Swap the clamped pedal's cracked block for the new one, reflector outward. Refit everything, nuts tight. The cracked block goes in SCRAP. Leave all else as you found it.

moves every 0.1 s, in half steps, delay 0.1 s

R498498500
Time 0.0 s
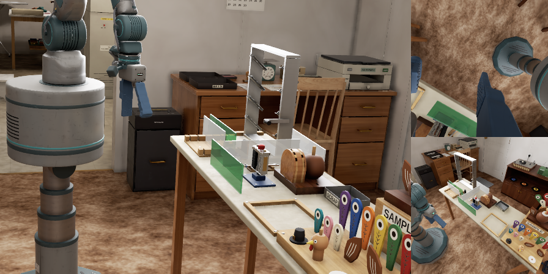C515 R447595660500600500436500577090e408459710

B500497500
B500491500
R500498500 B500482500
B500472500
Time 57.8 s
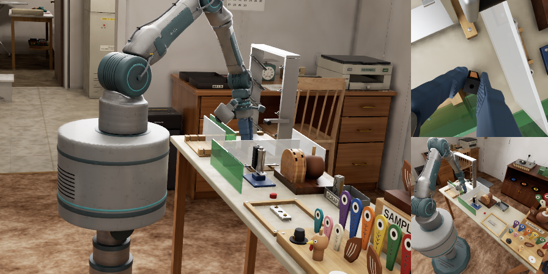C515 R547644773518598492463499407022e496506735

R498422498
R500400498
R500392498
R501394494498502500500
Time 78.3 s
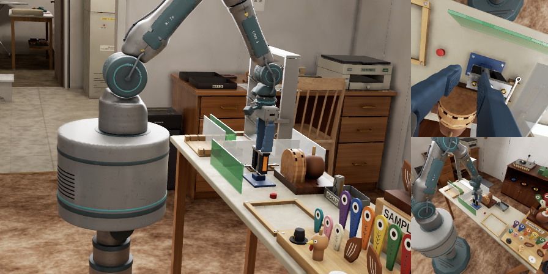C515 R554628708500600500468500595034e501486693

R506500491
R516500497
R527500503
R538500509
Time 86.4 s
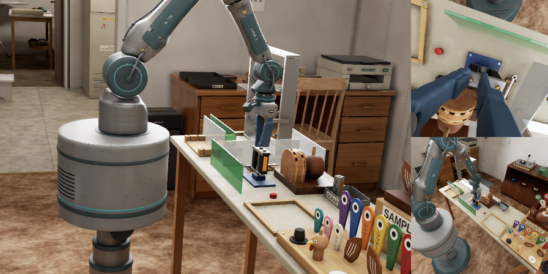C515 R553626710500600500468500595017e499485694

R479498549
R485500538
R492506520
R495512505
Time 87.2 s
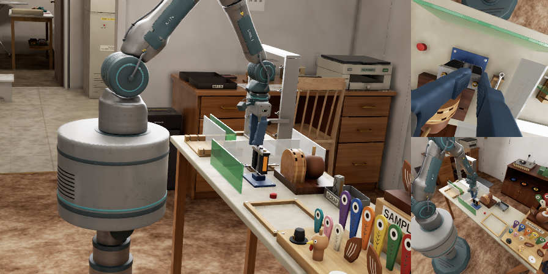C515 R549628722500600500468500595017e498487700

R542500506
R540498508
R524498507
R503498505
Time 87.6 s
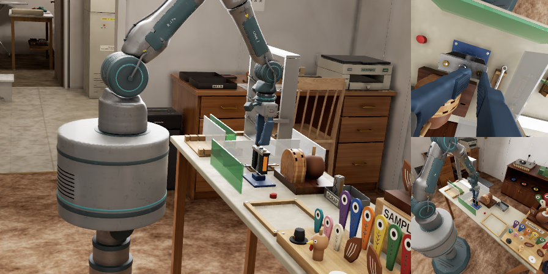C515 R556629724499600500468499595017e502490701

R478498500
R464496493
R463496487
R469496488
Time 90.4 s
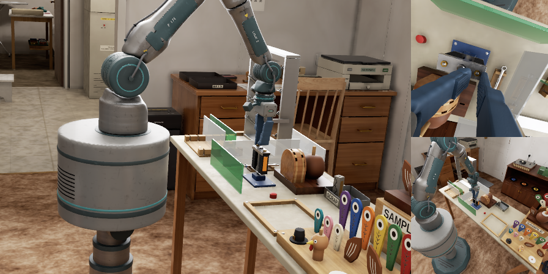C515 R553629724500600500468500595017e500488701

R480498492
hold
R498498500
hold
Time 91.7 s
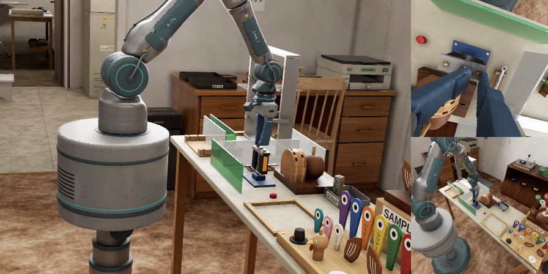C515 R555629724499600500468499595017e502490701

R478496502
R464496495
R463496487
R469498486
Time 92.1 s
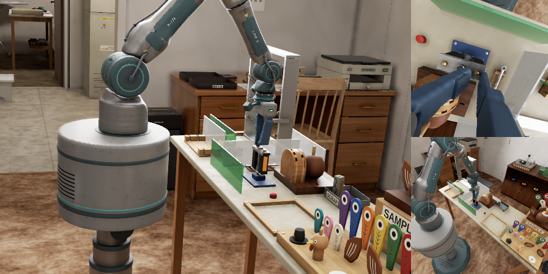C515 R553629724500600500468500595017e500488701

R483498487
R500498490
R518498496
R531498504
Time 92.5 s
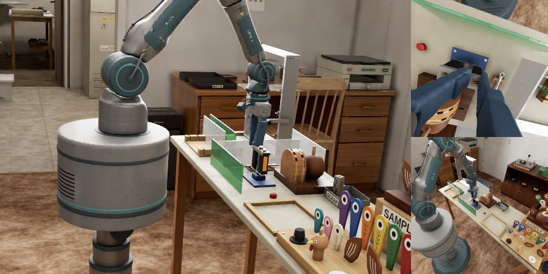C515 R549629722500600500468500595017e498487700

R540498506
R538498509
R524498509
R504498507
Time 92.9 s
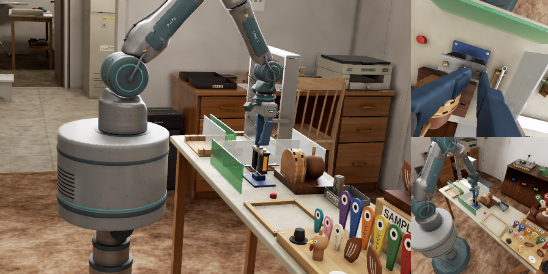C515 R556629724500600500468500595017e502490701

R478496500
R464496493
R463496487
R469498488
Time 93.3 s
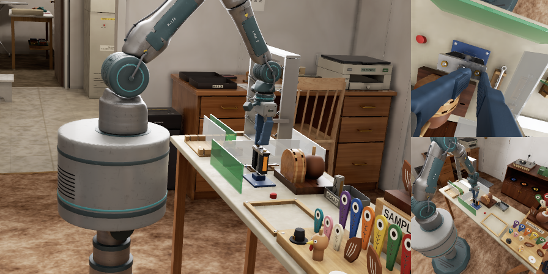C515 R553629724500600500468500595017e500488701

R483498487
R500498488
R518498496
R531498502
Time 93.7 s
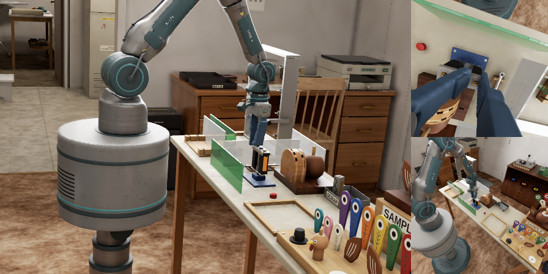C515 R549629722500600500468500595017e499487700

R540498506
R541496510
R529496511
R506498507
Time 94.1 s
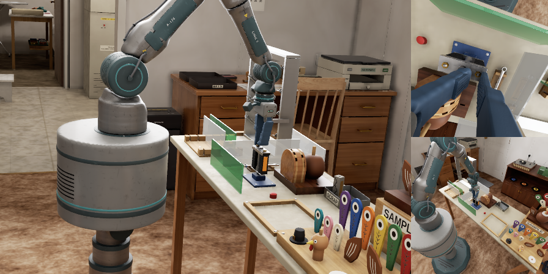C515 R555629724499600500468500595017e502489701

R478498500
R464496493
R463496489
R469498488
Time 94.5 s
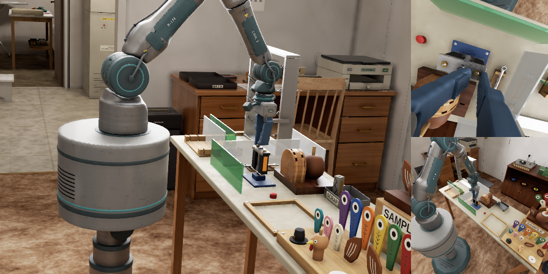C515 R554629724500600500468500595017e500488701

R480498492
hold
hold
hold
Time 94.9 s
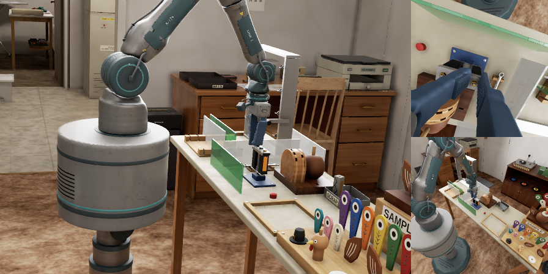C515 R549629722500600500468500595017e498487700

R498484500500498500506
R499474504
R504474520502494498500
R508484539504488497500
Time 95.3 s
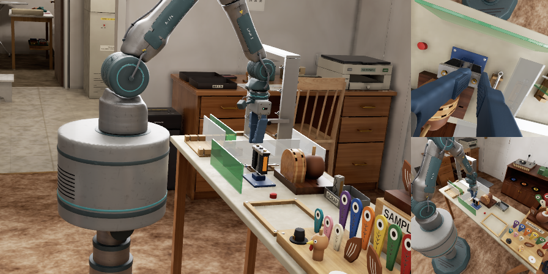C515 R549626723500600500467500594017e497485700

R514494567507480494500
R519504586509474494500
R520514588511472494500
R518528578509476496500
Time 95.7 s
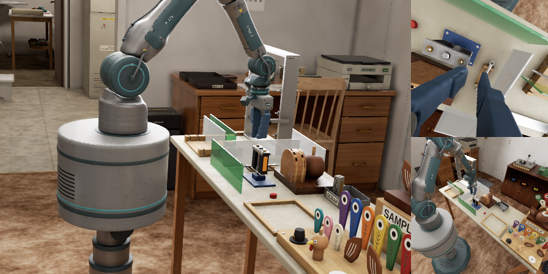C515 R552624733503600504457498590023e497487705

R511550553507484496500
R506572527505492497500
R500580508
R498576500
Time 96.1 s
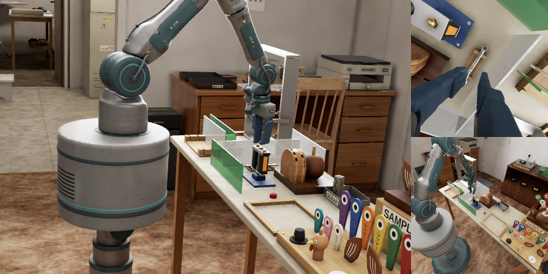C515 R556636748504599510443494582023e503496712

R498556498
R498536498
R498514498
hold
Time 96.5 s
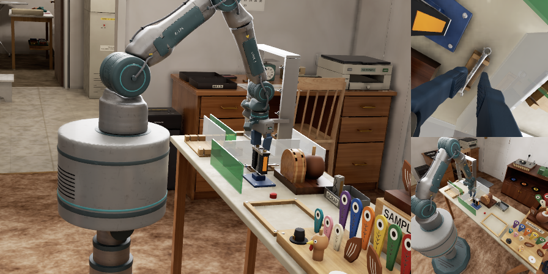C515 R556649749505599510443494582023e509504716

hold
R498498498
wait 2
R498506498
R500518498
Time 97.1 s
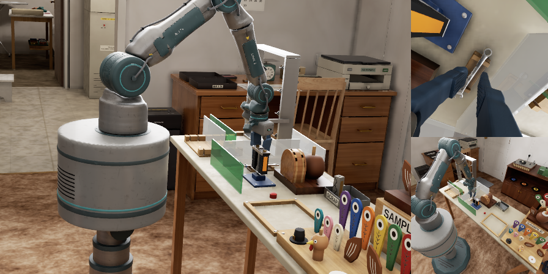C515 R556650748505599511443494582023e510504716

R500526498
R500530498
R501520494
R502508489
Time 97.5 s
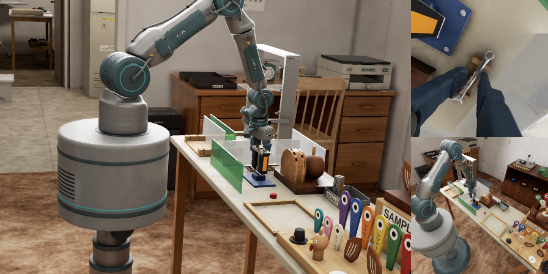C515 R556655748505599510443494582023e512508717

R502502487
R502502489
hold
hold
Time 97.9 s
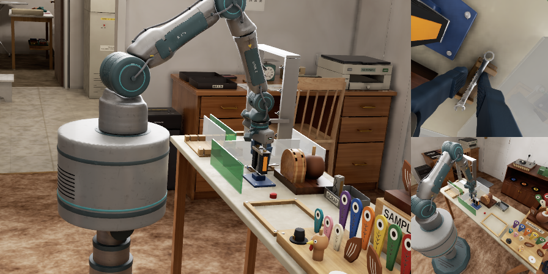C515 R556657746505599511443494582023e514509716

hold
hold
R498498498500500500477
hold
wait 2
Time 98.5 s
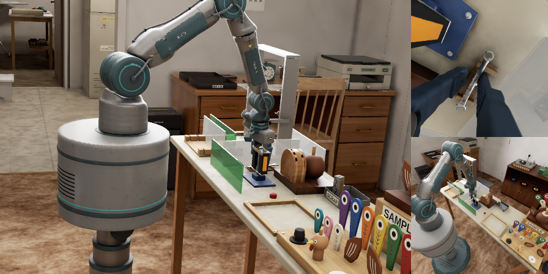C515 R557657746505599511443494582023e514509716

R498500500
hold
hold
hold
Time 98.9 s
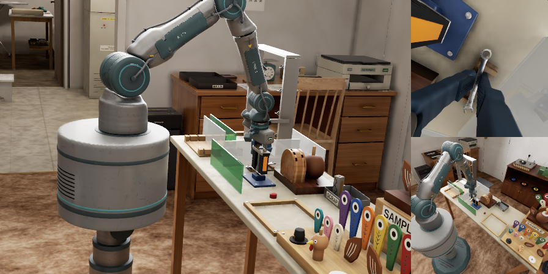C515 R557657746505599511443494582008e514509716

R498494498
R498488498
R500482500
R498478500
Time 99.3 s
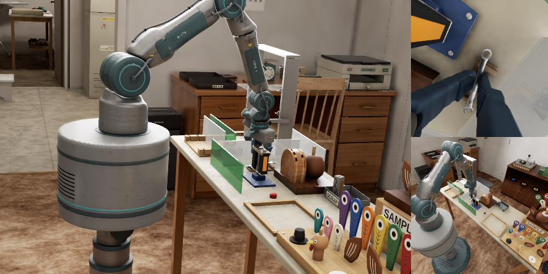C515 R557656746505599511443494582008e513509716

R498470498
R498460498
R498436500
R498410500
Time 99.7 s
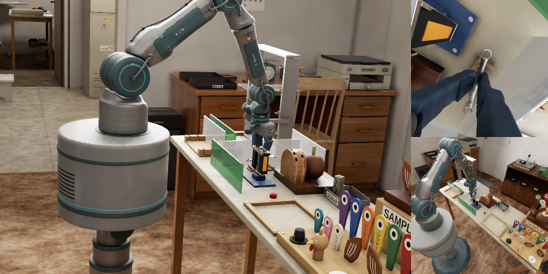C515 R557649746505599511443494582008e511504715

R500392498
R505390493
R520402476500504502500
R539420453500506502500
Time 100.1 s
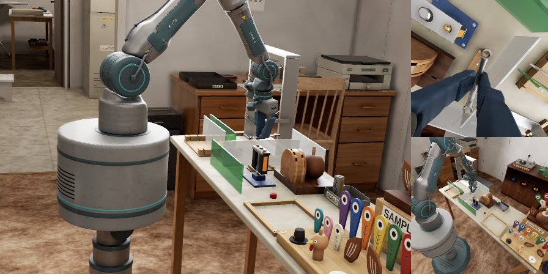C515 R557629745505599511443494582008e501492708

R559450431500508500500
R571478416500510500500
R575494409500512500500
R575496407500512500500
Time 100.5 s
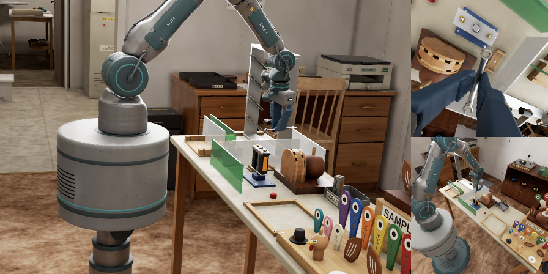C515 R571617729505599511449493586008e501488699

R575496407500512500500
R575496409500512500500
R575496409500512498500
R575496409500512498500
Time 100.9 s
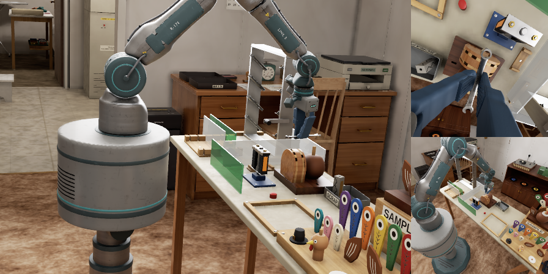C515 R588617709505599512457491590008e510493689

R575496409500510500500
R575498409502510500500
R575498409502512498500
R571502410500512498500
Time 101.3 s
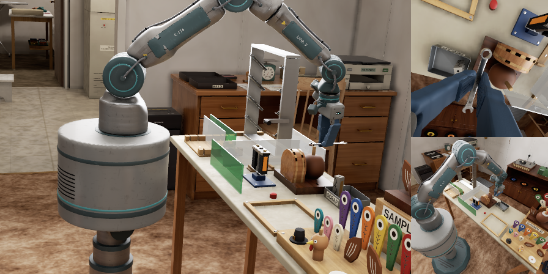C515 R603617691505599512463490593008e519502679

R563524420500510498500
R552552436500508498500
R533578461500506498500
R513592483
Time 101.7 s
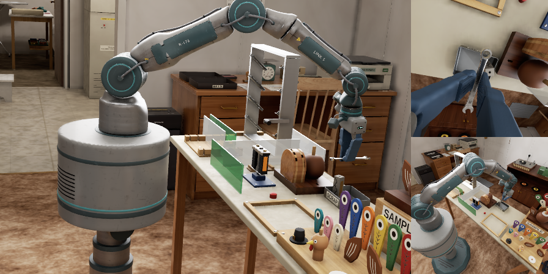C515 R618625673506599513471490595008e528515670

R501594496
R498584500
R496564503
R496540503
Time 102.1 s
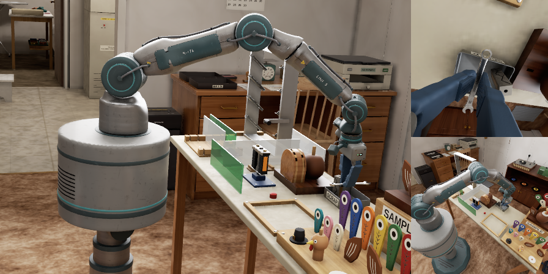C515 R619645671506599512472490595008e534528668

R496516501
hold
hold
hold
R498506502500502500500
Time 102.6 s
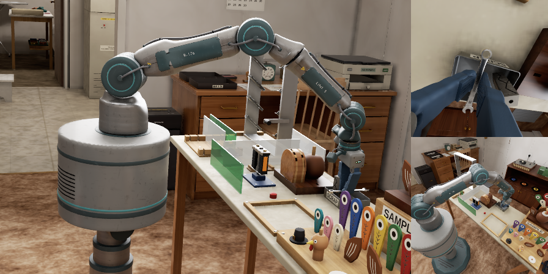C515 R619649671507599512472490595008e536531669

R496514503500504500500
R496516503
R498510500
hold
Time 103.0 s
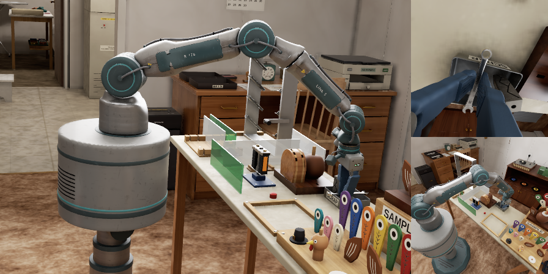C515 R619652672507599512474490596008e536533669

hold
R498502500500500500510
R498502500500500500505
hold
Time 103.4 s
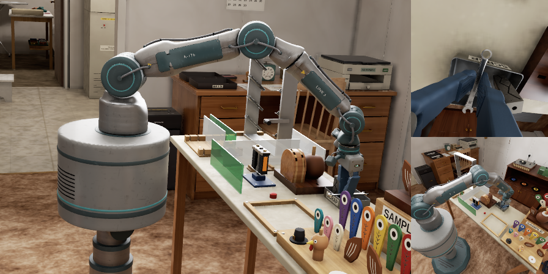C515 R619652672507599512473490596008e537533669

hold
hold
hold
R500498500493500504500
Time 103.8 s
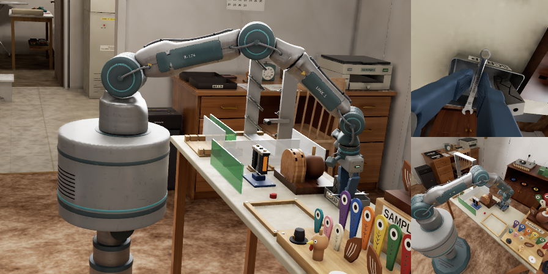C515 R619653672507599512474490596013e537534669

R509498502480500510500
R511500504478500513500
R506500501487500507500
hold
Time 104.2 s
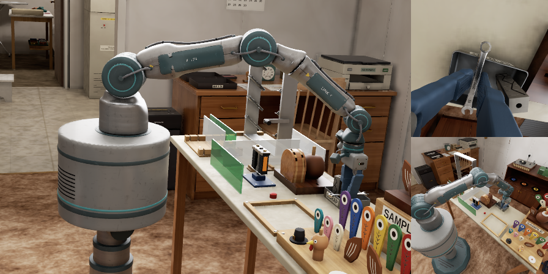C515 R621653672501600502474498596013e538539673

hold
hold
R496498501
hold
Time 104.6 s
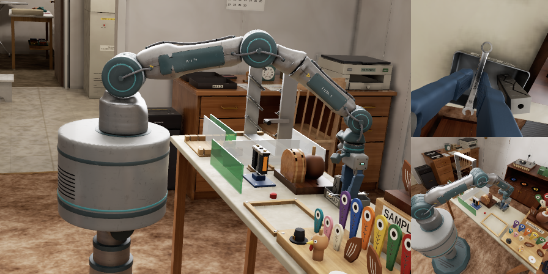C515 R621653672500600500474500597013e539540673

R498498500500500500487
R498496500
hold
hold
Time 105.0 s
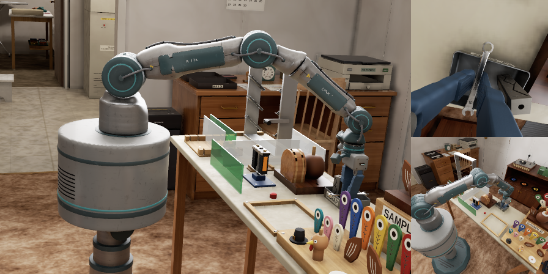C515 R621653672500600500474500597010e539540673

hold
hold
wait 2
R496492501
R496486499
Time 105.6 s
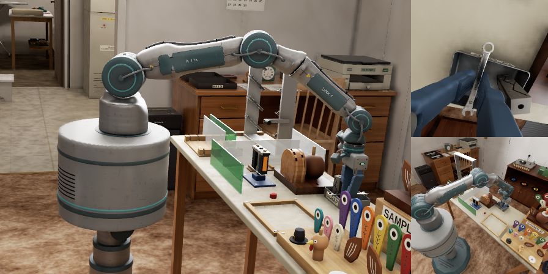C515 R621653672500600500474500597009e539540673

R498480498
R498476500
R498470500
R495462503500498500500
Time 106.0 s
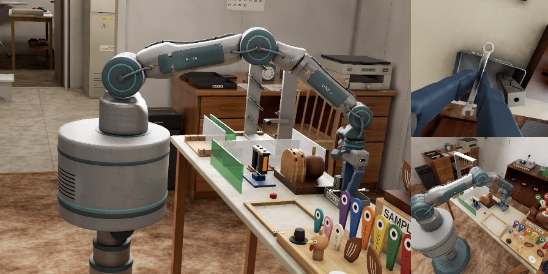C515 R621649672500600500474500597009e538538673

R487448507500492500500
R477434517500486500500
R458432533502474498500
R440440547504462497500
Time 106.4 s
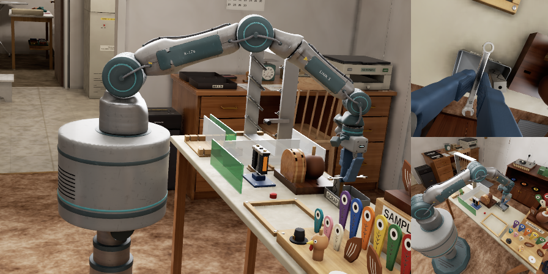C515 R618638674501600500466500594009e535529674

R428448557504452499500
R423452561504448499500
R421454563504448501500
R423456561504450501500
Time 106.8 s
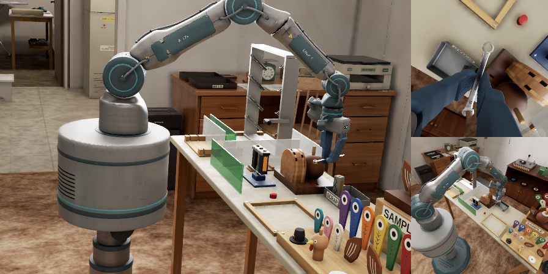C515 R605629685502600503439499579009e525510679

R433464552504458501500
R445474542504464501500
R452486536504468501500
R449494539504468501500
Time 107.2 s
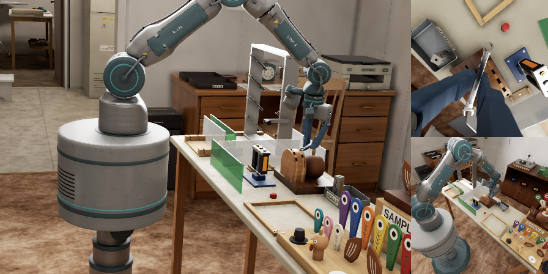C515 R591622696501600506417498555009e516499684

R435498550504458501500
R423498561504450501500
R414498567505446503500
R412498569505444503500
